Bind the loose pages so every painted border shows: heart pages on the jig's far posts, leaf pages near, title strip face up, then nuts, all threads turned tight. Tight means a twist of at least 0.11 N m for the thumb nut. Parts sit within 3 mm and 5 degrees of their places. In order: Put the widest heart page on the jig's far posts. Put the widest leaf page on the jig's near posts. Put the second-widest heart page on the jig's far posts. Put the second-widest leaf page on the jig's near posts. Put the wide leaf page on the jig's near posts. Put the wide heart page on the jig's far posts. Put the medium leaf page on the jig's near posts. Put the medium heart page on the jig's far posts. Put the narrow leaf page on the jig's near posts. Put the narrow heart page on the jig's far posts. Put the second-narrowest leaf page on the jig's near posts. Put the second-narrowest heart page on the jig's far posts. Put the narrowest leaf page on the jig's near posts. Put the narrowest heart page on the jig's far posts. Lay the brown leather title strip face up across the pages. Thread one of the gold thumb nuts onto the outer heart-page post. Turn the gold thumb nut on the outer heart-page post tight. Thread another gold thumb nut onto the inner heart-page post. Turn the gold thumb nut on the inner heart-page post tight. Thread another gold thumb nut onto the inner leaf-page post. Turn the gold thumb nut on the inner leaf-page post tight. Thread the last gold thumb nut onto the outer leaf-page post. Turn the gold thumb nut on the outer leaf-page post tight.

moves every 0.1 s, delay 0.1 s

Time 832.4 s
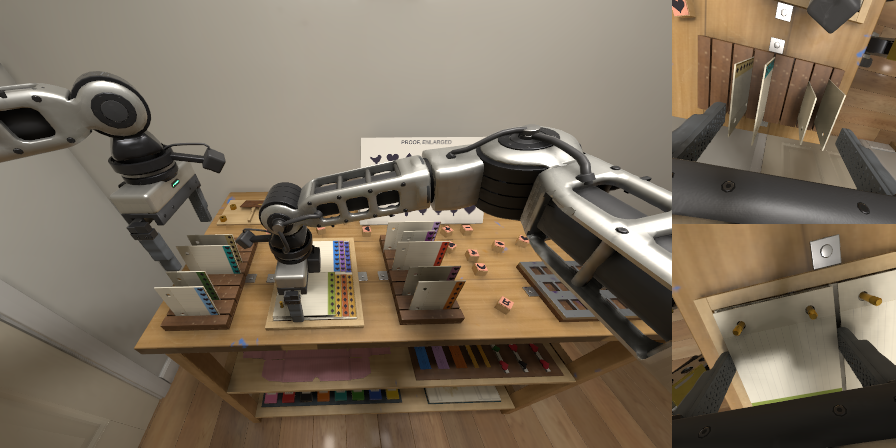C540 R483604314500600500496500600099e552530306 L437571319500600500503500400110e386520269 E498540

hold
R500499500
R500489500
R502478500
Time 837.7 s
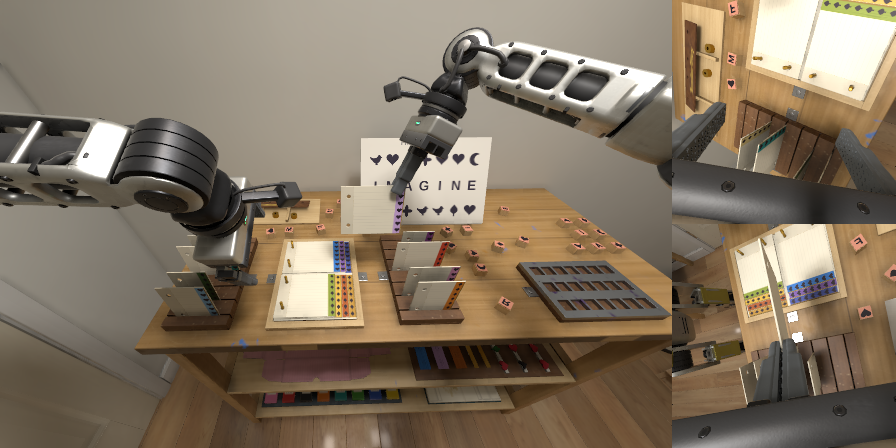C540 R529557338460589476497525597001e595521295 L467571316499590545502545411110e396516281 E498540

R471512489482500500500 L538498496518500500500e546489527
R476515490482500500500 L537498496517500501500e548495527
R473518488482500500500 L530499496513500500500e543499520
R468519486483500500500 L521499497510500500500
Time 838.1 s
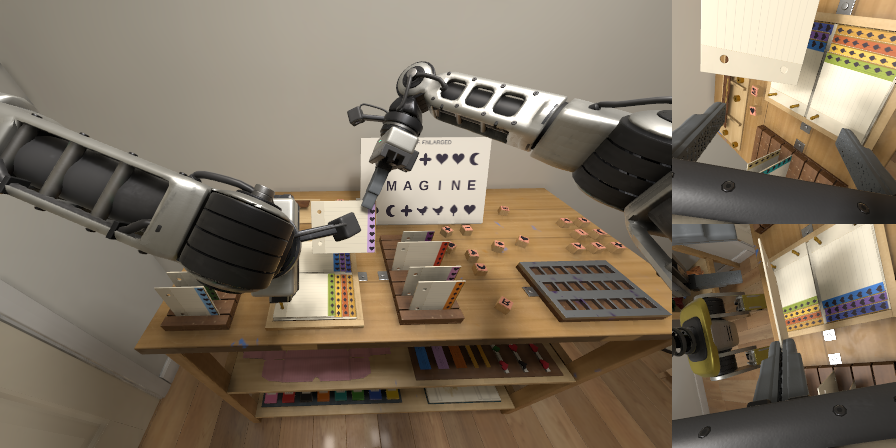C540 R515562333461579452498551586001e581525302 L483570314498575567502567425110e416512293 E498540

R469516487487500500500 L510499499
R476511490492501500500
R487506494496501500500 L500500500500500500500
hold
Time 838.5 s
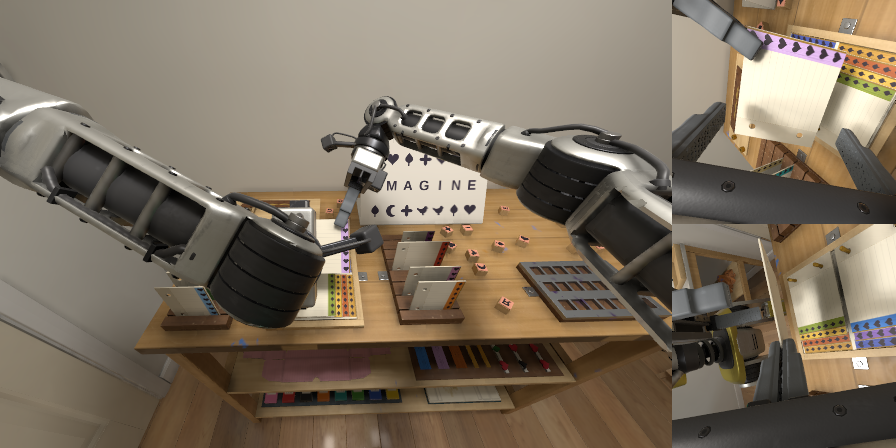C540 R502569327461567437498568573001e570532305 L489570314498568573502573432110e425512296 E498540

hold
hold
L500504504
L499508509
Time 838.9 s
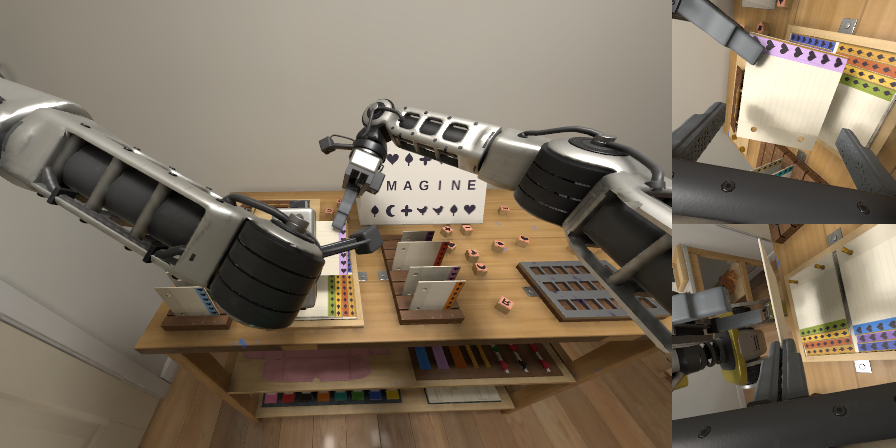C540 R502569327461567437498568573001e569533306 L489570314498568573502573432110e425512296 E498540

L499511512
L499513514500501500500
L500511512
L500508508
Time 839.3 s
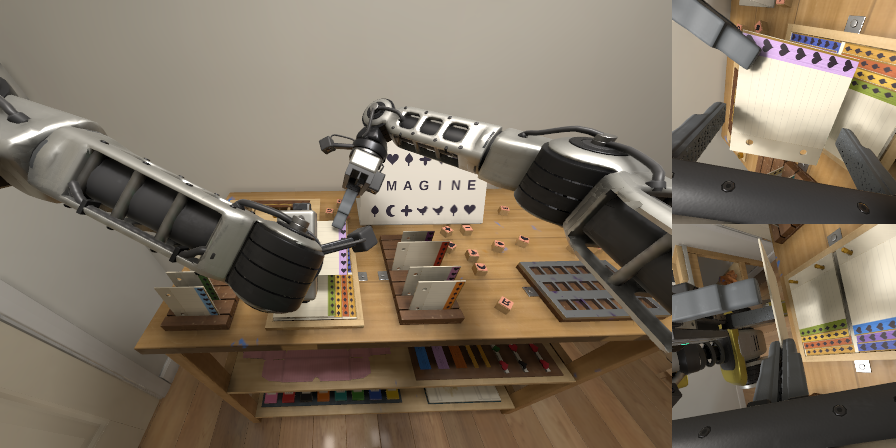C540 R502569327461567437498568573001e569532306 L489574319498568573501573432110e423515297 E498540

L500504504
hold
L500500500
L500500500500500500484
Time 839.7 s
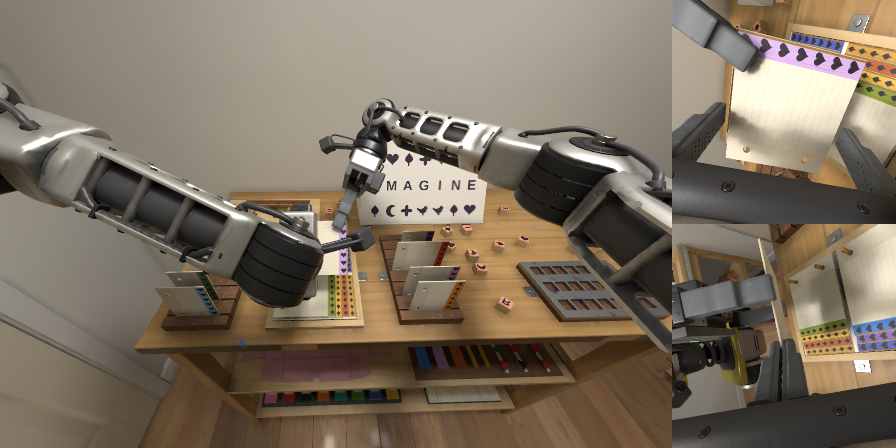C540 R502569327461567437498568573001e569532306 L489577321498568573501573432110e423516297 E498540

hold
hold
hold
R500500500500500500519
hold
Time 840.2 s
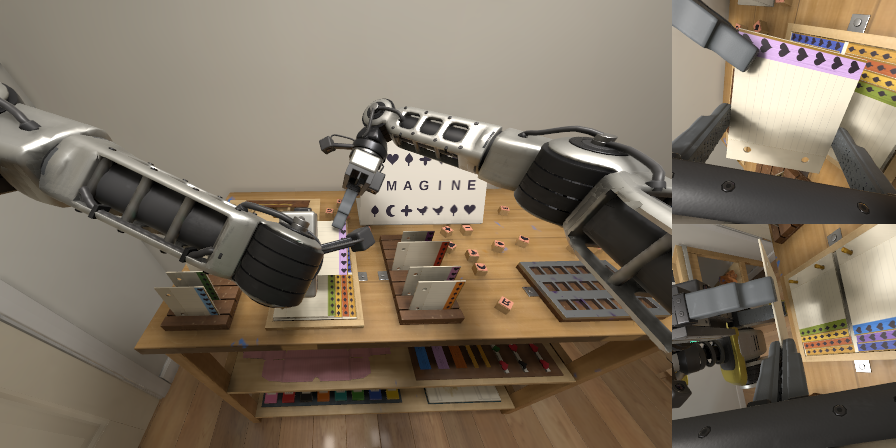C540 R502569327461567437498568573001e569533306 L489577321498568573501573432099e423516297 E498540

hold
hold
R501499501
R510494506
R521488512 L500501501499500500500
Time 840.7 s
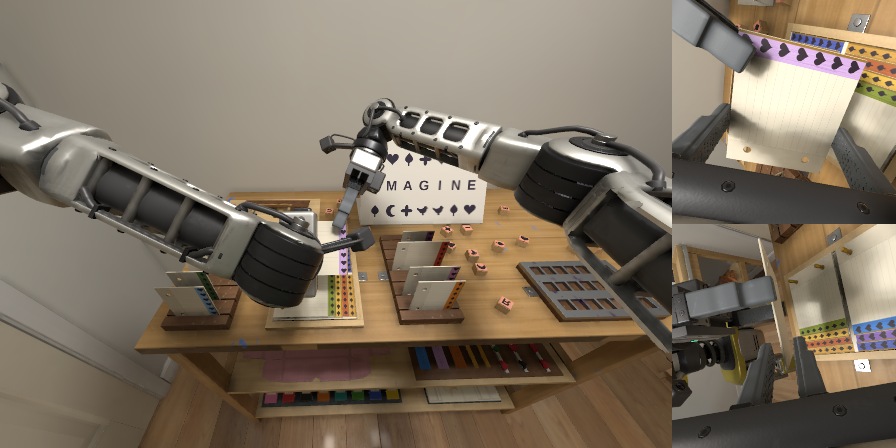C540 R502569327461567437498568573020e569532306 L489577321498568573501573432099e423516297 E498540

R532487515504500500500 L500504504495500500500
R539489513508499500500e524485494 L498507507491500500500
R538497506512499500500 L496510510487500500500
R534506500516500500500 L496512513485500500500
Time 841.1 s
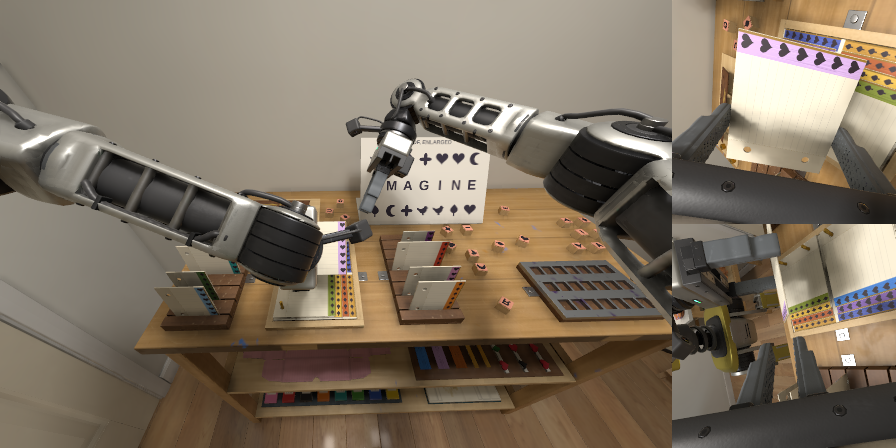C540 R517564333461572443498562579020e575528304 L488579323498575566501566425099e421517296 E498540

R532510497517500500500 L496514514484500499500
R531509497518500501500 L496514513484500499500
R530510497518500501500 L495512513484499499500
R531510497517500500500 L495512513483499500500
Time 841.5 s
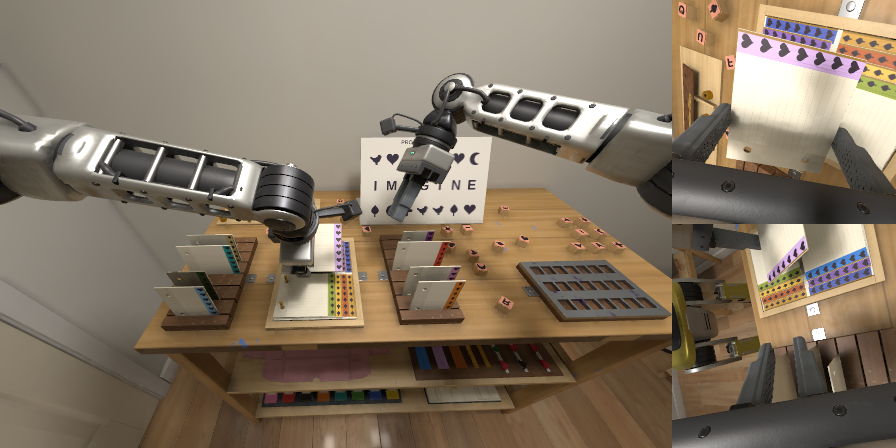C540 R531568332460584464497538592020e595526296 L486585329499589546502546411099e417520295 E498540

R531509498517500500500 L496513513483500500500
R532509498518500500500 L496512514484500499500
R534510497517500500500 L496511513484500499500e508507504
R535511497515499500500 L496511512485500500500
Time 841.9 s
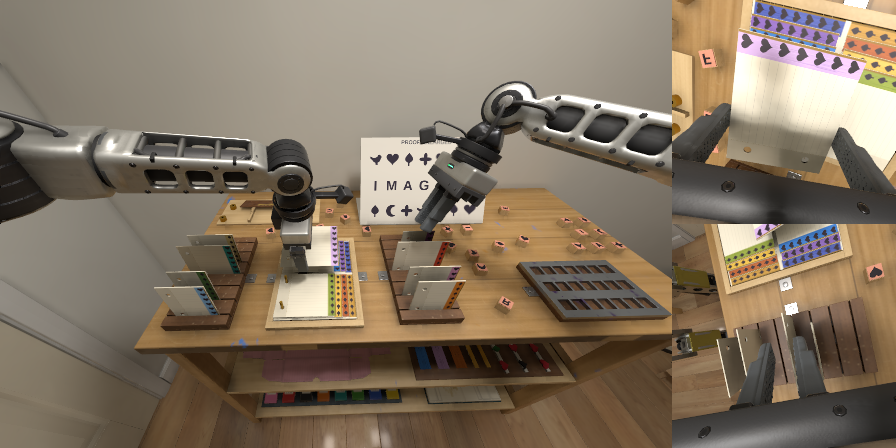C540 R545572331460591488497512599020e611527284 L484590335500598521503521402099e418524296 E498540

R531512499510499501500 L496514512486500500500
R523512500 L497515510487500500500
R512507500 L498513506492500500500
R504502500 L499509502
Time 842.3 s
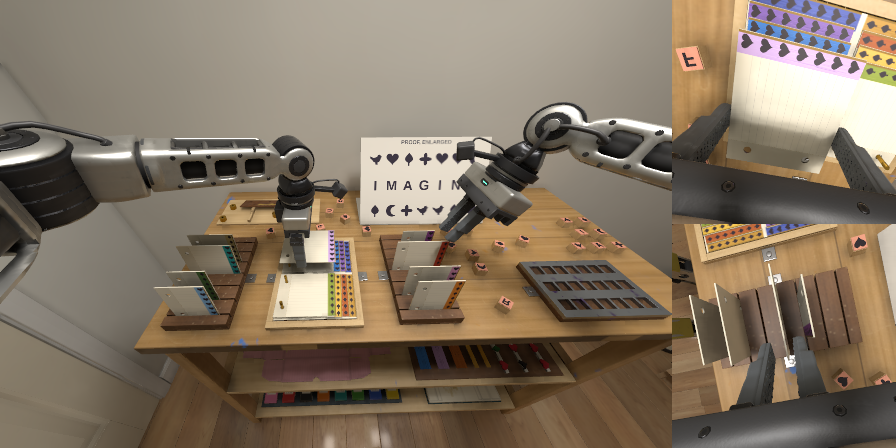C541 R557577330459591499496500600020e620530272 L483596340500600500503500400099e424529299 E498540

L499505500
hold
hold
hold
R500505500 L500501501
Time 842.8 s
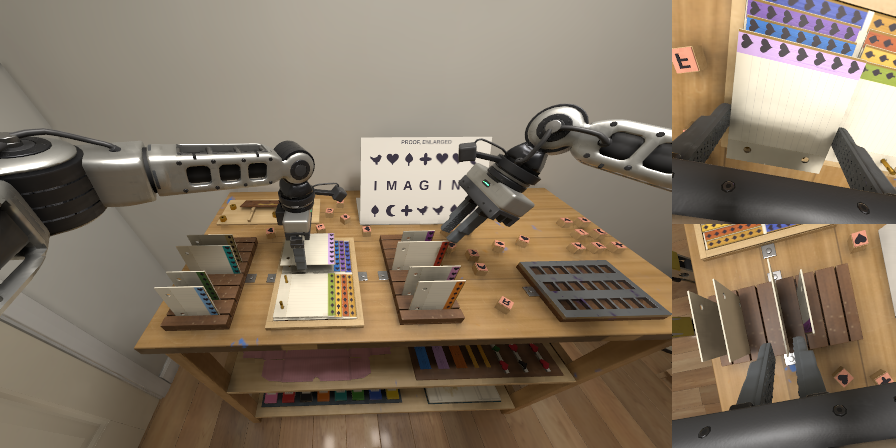C540 R557577330459591498496500600020e620530272 L482598340500600500503500400099e424530299 E498540

R500511500 L499503502
R500515500 L500506501
R500515499 L500508500
R500511498 L500510500
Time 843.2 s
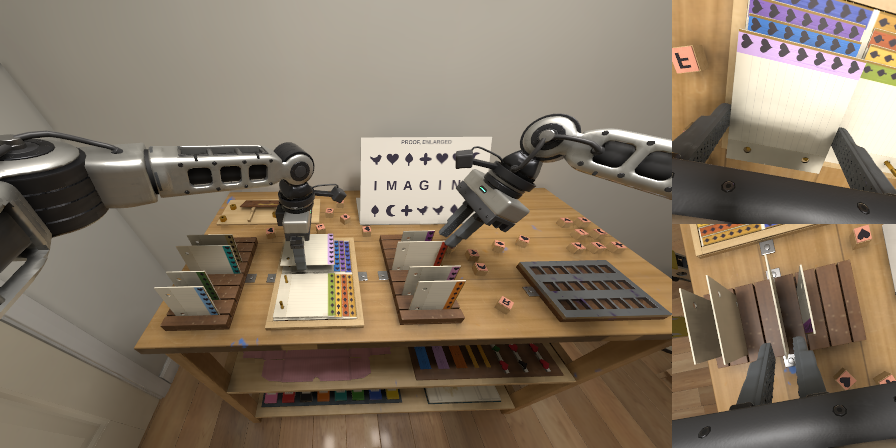C540 R557581330459591498496500600020e620532272 L482599340500600500503500400099e425531299 E498540

R500507497 L500510500
R500504497 L500506500
hold
hold
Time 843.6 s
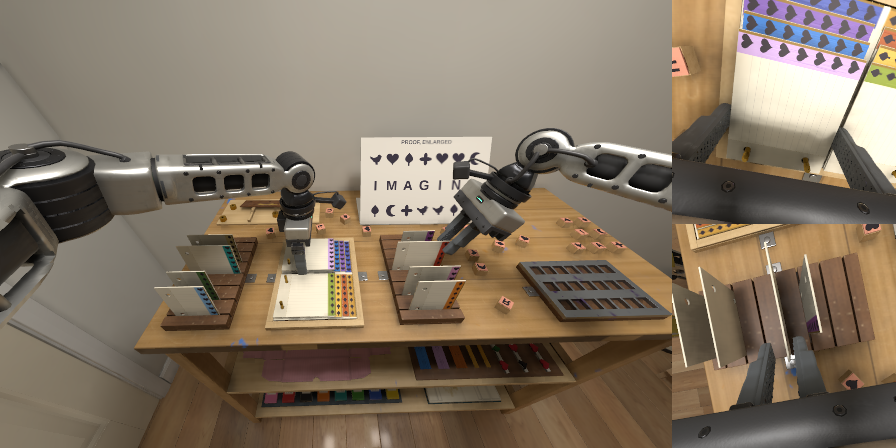C540 R557584329459591498497500600020e621533271 L482603340500600500503500400099e425533299 E498540

R500499500500500500480 L500500500500500499511
hold
hold
hold
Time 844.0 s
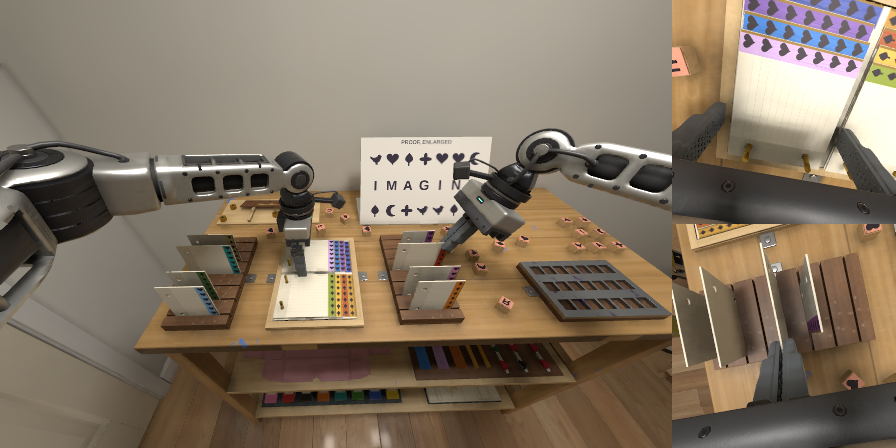C540 R557584329459591498497500600001e621533271 L482603340501600500503500400110e425533299 E498540

R500498500 L500498500
R500488500e500493500 L500489500e500499501
R499476500e500493500 L500479498501500500500e497486499
R493463500e497488504 L502474487506500501500
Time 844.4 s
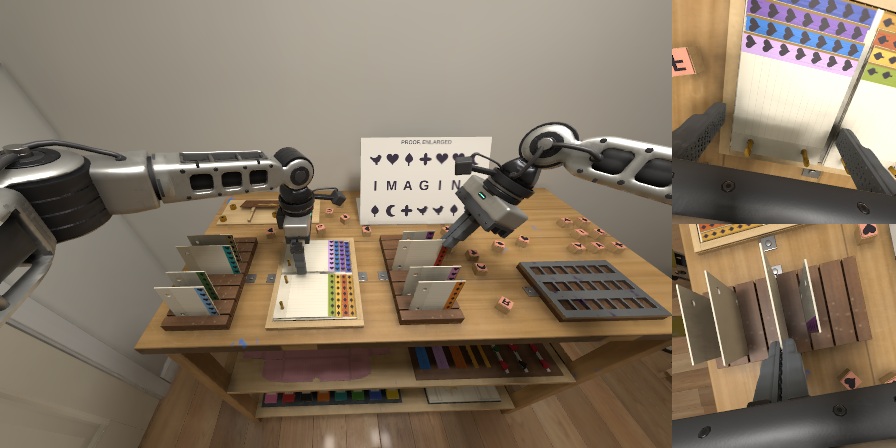C541 R557581329459591499497500600001e621532271 L482600340501600500503500400110e424533299 E498540

R487454499e494483508 L505472475511500501500
R483449499 L507473467514500500500
R480453500498500499500 L507475463516500500500
R472471501491500499500 L508476462517500500500
